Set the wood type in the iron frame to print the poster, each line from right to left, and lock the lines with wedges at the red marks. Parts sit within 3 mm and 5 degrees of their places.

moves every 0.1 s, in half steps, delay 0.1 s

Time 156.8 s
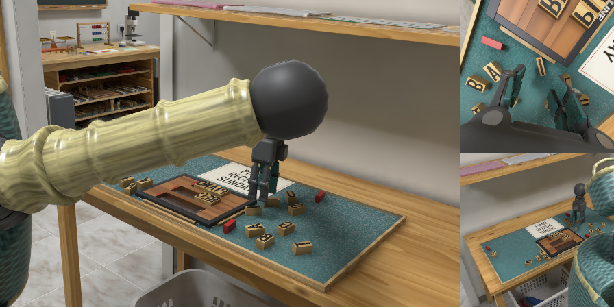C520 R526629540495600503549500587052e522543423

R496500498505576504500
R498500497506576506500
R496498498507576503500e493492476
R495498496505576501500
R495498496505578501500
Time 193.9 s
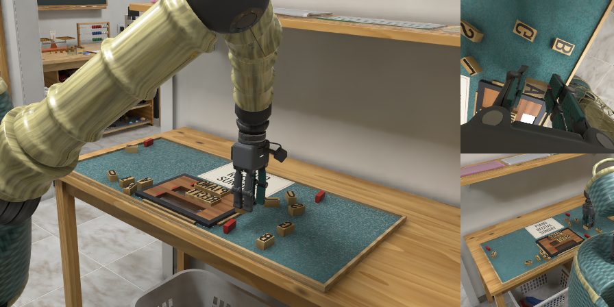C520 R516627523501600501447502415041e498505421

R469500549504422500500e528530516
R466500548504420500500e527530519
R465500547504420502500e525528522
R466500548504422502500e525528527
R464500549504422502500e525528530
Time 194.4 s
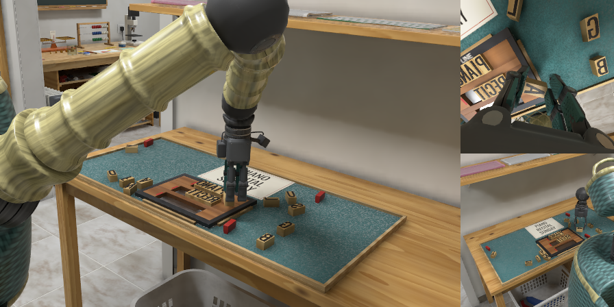C520 R507627536499600504519504402041e506513427

R462502549504420502500e523528535
R459500548504422502500e522528536
R459498548504422502500e521526539
R459500545502422503500e518526543
R458502544502422503500e516526546
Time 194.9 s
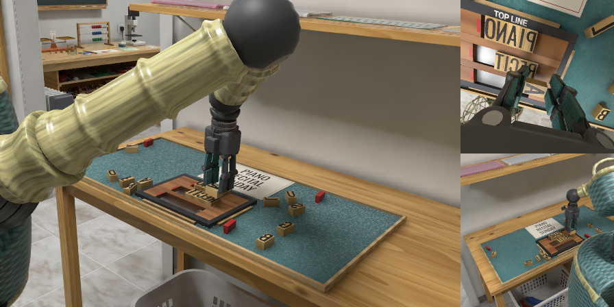C520 R496627549495600504580507441041e512520437

R457502545502420503500e515524549
R456500543502420503500e513522553
R456500543500422504500e512522556
R455500541499422503500e509522558
R454500539499422503500e505520560
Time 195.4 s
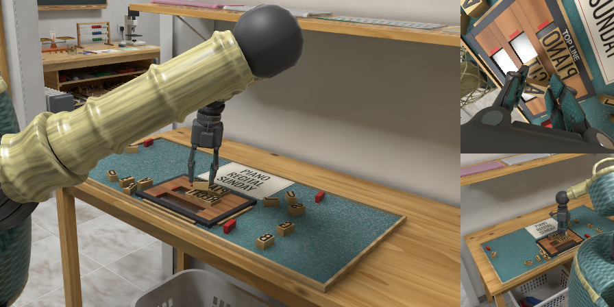C520 R484627561491600499599510511041e515526451

R454500537499422503500e503520559
R458506535499426503500e502520557
R464516529499434503500e502522555
R474518523499452503500
R484518512499472503500
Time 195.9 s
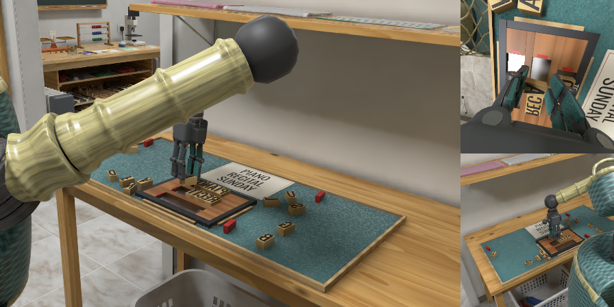C520 R473629570492599491570512570041e516531467

R491510505501488502500
R498502501
hold
hold
R500512500
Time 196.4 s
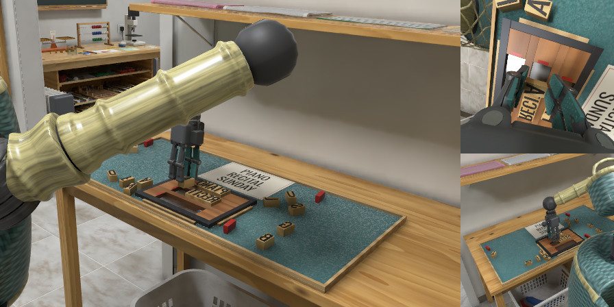C520 R472631571492599491564512576041e516533470

R501522497498498501500
R501526497
R500520500500500500500
R502512503
R504504507502500496500
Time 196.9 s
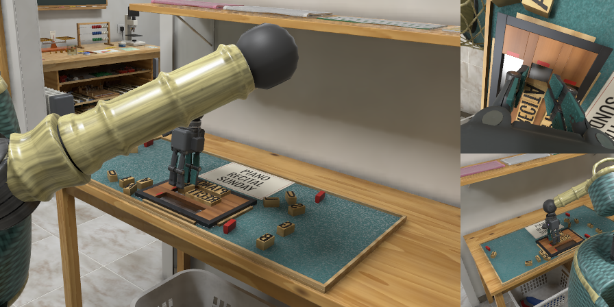C520 R472636571492599490564513576041e517535472

R501506502508500493500e500500493
R498508497514500489500
R501512495514500489500
R503510493508500493500
R502506496503500498500
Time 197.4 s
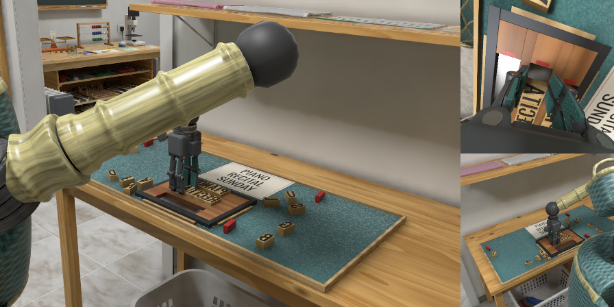C520 R473639570499600499564501577041e517534470

hold
hold
hold
R499502498499500498510
R499502498500500500506
hold
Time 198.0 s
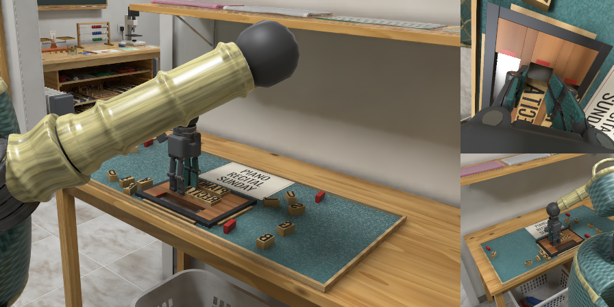C520 R473639570500600500564500577041e517533469

R500500500
R500490500
R500474500
R507464500499502498505e497488488
R518464499500506500500
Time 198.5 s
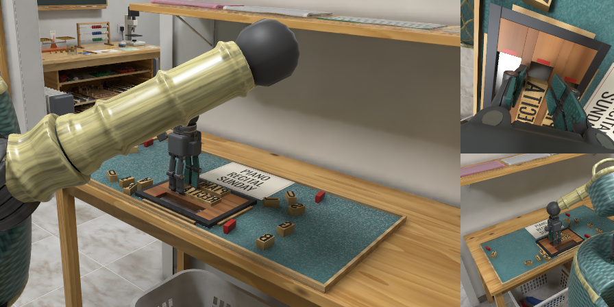C520 R473637569499600500564500577047e516532467

R540474497500516500500
R569486494500526500500
R588498492500532500500e511510461
R601502489500536500500e513516460
R607500487499538498500e511514463
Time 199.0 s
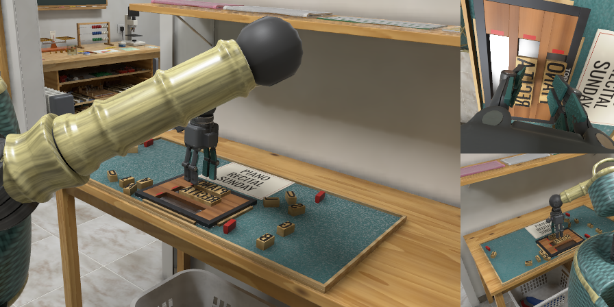C520 R487631568499600500577500564052e518532459

R607498487499540498500e508512467
R605500488501540497500e507510473
R607500487501538497500e507510477
R603500489499536498500e506510483
R596500489499536498500e505512490
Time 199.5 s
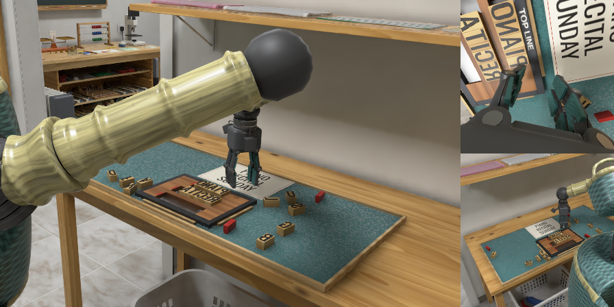C520 R513631565499600500594500535052e520535451

R576502492499528498500
R551502495501518497500
R525504499501510497500
R507502500
hold
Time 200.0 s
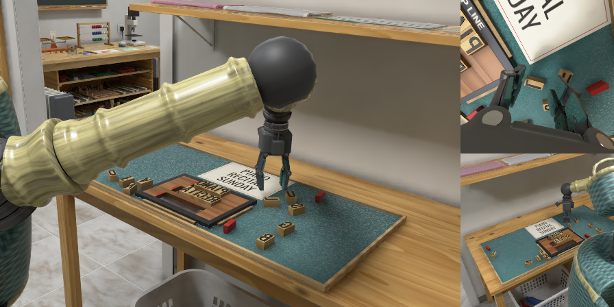C520 R534632563500600500599500510052e521538449

R498498501
hold
hold
R499512498
R499526498500502500500
R499530498
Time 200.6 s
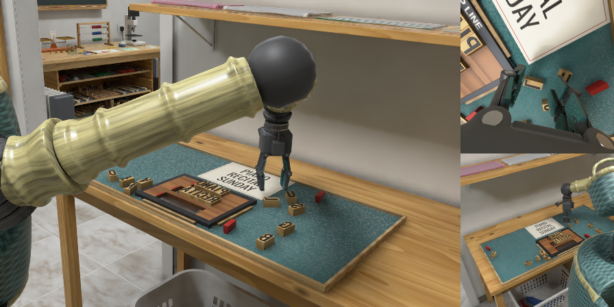C520 R534633563500600500600500510052e521538449

R499526498
R497520499
R498516501e504510502
Re504510502
hold
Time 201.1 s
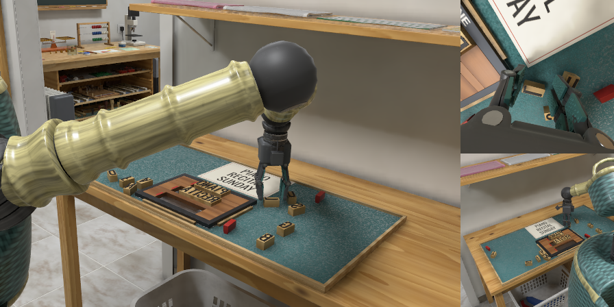C520 R534640562500600500600500509052e522540450

R500498500
R498500501500500500479
R500500500
hold
hold
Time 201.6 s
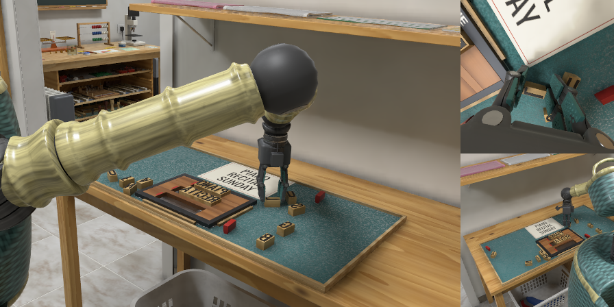C520 R534640562500600500600500509041e522541450

hold
hold
R498478501
R496456500
R489448502500496500500
R477454504498492501500e494486494
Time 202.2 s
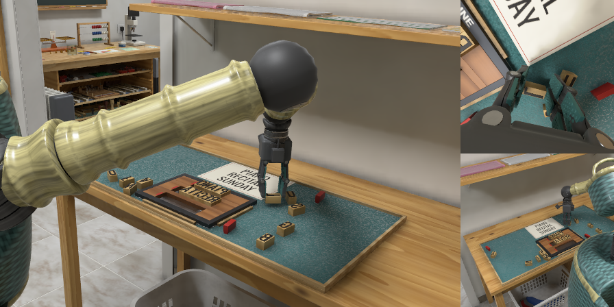C520 R534636562500600500600500509041e522538449

R451464511499484503500
R423476516499474505500
R397486519499466505500e493488523
R382494524497462507500e495492531
R377500525497460507500e494494541
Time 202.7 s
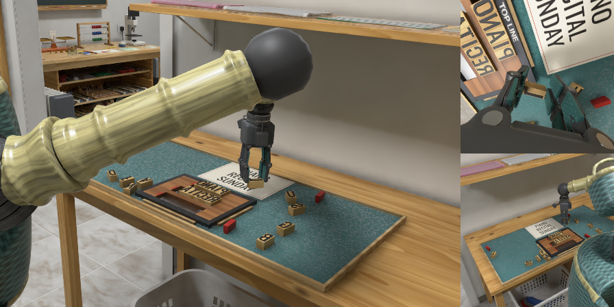C520 R518627565498600499596502528041e520534451

R377502525498458508500e493494546
R376502523496458509500e490494553
R378502522495460508500e488494558
R384506520496462505500e489498563
R397514519496466505500
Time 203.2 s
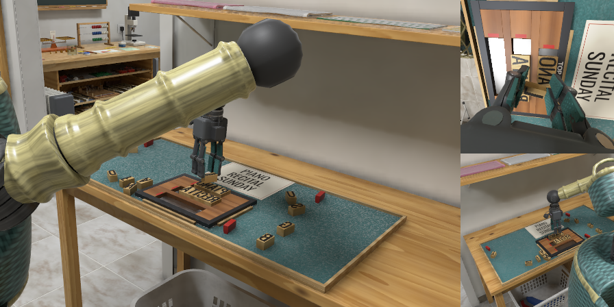C520 R488627571494600495580508559041e517532465

R427518514499476505500
R454518509499486503500
R480510502499494503500
hold
hold
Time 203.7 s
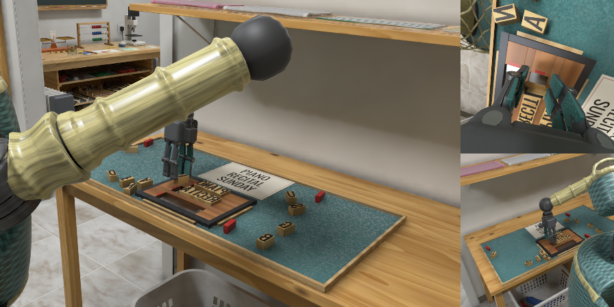C520 R467631575492599490564512576041e514532476

hold
hold
R499512503499498498500
R499524503
R498528501
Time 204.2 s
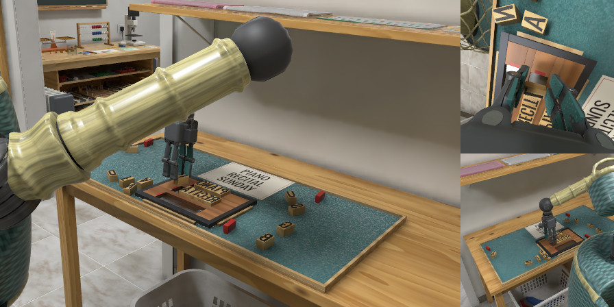C520 R468632575492599490564512576041e514532477

R498522501e504514507
R502510503502500499500e504510502
R506504506502500496500
R502504503508500493500
R500508500514500489500
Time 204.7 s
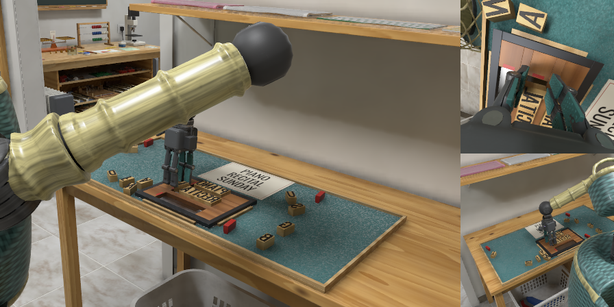C520 R468637575493599490564512576041e515535478

R503512493514500489500
R505514492509498492500
R504508495
R502502499502500499500
hold
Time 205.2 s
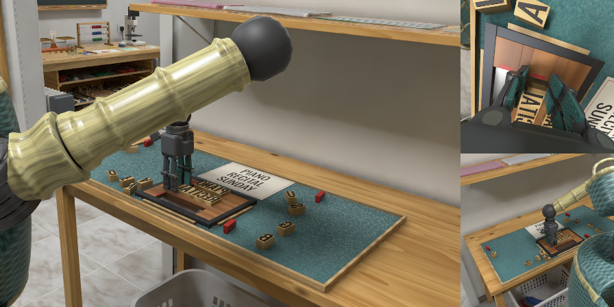C520 R468639574500600499564500577041e514532476

hold
R503500501500500500510
R503500501500500500506
hold
hold
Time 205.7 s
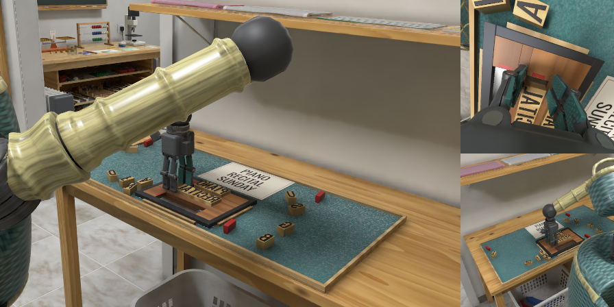C520 R468639574500600500564500577051e515532475

R497490499
R499474498e498492492
R508460498500500500505e499490479
R520456495501502502500e504492465
R544462488503506505500e514504445
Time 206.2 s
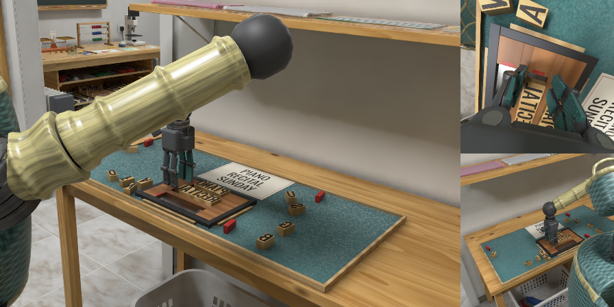C520 R469635574501600500564500577051e514531473

R574474479508508509500e526520419
R597488472512510512500e532536402
R612496465513512513500e531546395
R617500465513514513500e527552397
R618500467514514512500e521552403
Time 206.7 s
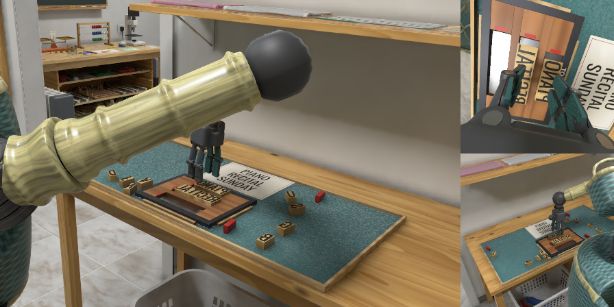C520 R490629567492599508570500571052e521537451

R617502465514512512500e517552411
R617502465513512511500e512550418
R617500465513512511500e508548428
R615500466513512511500e505546434
R612500468515512510500e503544442
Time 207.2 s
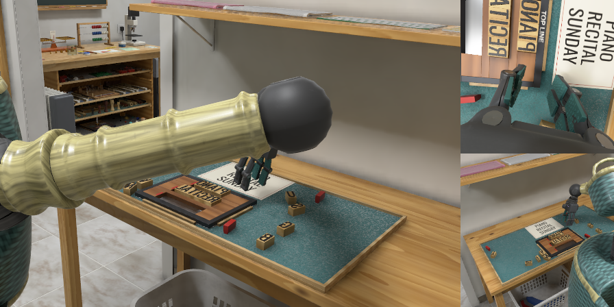C520 R522629558482596522578500563052e525551427

R605502470514512508500e501536455
R583504476511510507500e500528465
R554504484508508505500e501520483
R526504494
R511500498502502499500
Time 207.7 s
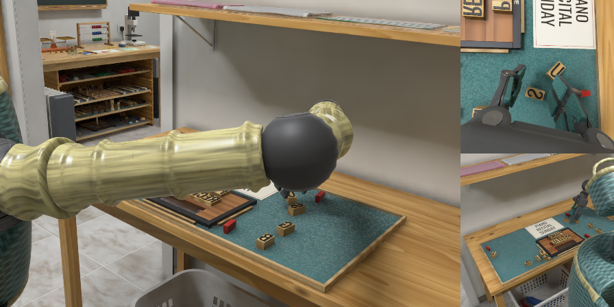C520 R547630550476591535583501555052e526560417

hold
hold
hold
R498518501
R499534498499498498500
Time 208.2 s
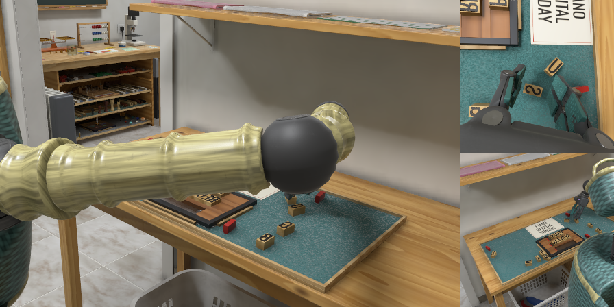C520 R549630550477591536584500554052e526561416

R499538498
R500530500
R498516501
hold
hold
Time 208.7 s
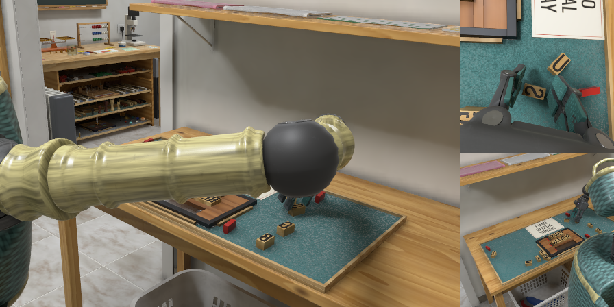C520 R549638550477591535584500555052e526563417

R499500498500500500479
hold
hold
hold
hold
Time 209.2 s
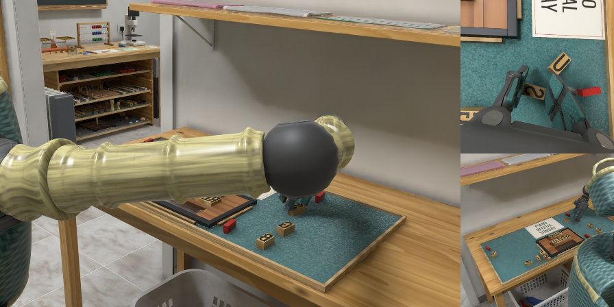C520 R549638549477591535584500555041e526563417

hold
R498478501
R498456501
R491448501e496490493
R478452499499498503500
R451464497499494503500
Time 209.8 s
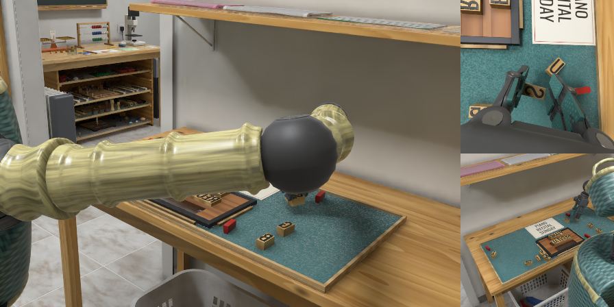C520 R548629549477591535583500555041e526561416

R421474493498490504500
R394488491496486505500
R382494489496484505500e496498486
R377500490495484508500
R376500488495484508500
